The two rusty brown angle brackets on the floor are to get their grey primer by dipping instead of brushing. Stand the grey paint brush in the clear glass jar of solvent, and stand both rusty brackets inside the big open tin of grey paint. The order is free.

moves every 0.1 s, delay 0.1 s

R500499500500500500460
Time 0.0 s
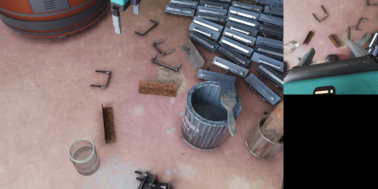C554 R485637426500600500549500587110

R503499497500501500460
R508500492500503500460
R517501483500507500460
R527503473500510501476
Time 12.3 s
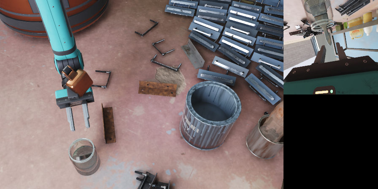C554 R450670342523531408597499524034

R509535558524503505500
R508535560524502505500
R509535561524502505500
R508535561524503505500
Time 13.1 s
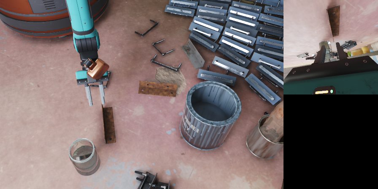C554 R456693381512575435598499517034

R503509519
R501503508
R500500502502500500500
hold
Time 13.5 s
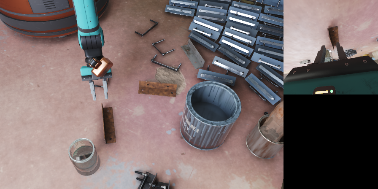C554 R457698390509581443599500516034

hold
hold
R500505498499500500487
R501512495
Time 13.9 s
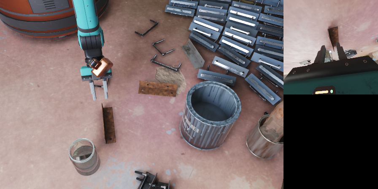C554 R457698389509582444599500516034

R501523491
R502529487500501500500
R502530486
R502526487
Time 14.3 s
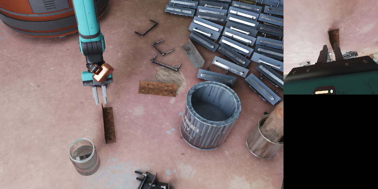C554 R457705387509582443599500516021

R502519490
R501513492
hold
hold
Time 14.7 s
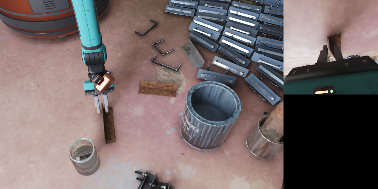C554 R458713383509582443599500516021

hold
hold
R500499500500500500479
hold
hold
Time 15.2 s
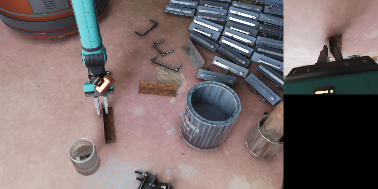C554 R458713382509582443599500516011

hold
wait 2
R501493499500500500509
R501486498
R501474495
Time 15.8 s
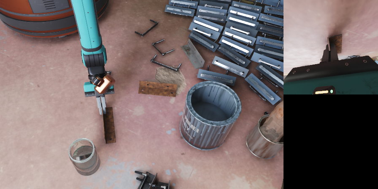C554 R458713382509582443599500516003

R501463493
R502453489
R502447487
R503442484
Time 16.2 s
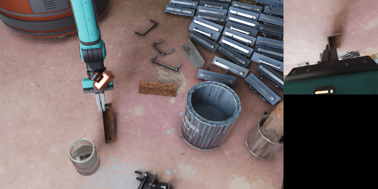C554 R458703380509582443599500516004

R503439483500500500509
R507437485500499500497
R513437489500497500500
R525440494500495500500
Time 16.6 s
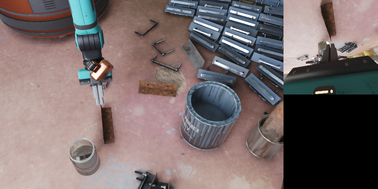C554 R459684375509582443599500516000

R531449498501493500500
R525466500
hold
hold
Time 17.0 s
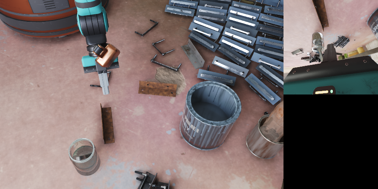C554 R468667374513582444597500522000

hold
R497504503500500500521
R494512507500501500500
R488526513
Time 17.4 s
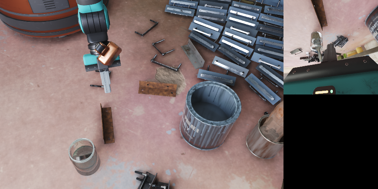C554 R469666374513582445597500523004

R484538519499502500500
R480548524499503500500
R478553527499503500500
R477553527499503500500
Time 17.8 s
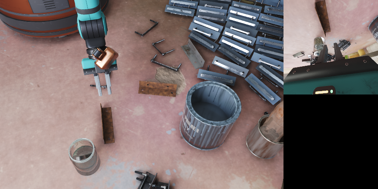C554 R464677379512582444598500521021

R479549525
R483538520500502500500
R488527514500502500500
R493514508
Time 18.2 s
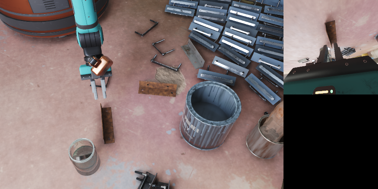C554 R457694387510582444598500518021

R497506504
hold
hold
hold
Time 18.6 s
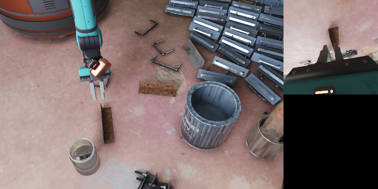C554 R455698389509582444599500517021

R501505497
R501512494
R502522490
R502528488
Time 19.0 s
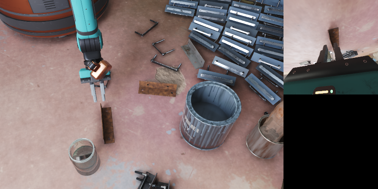C554 R456701388509582444599500517021

R502530487
R502526487
R501519490
R501513492
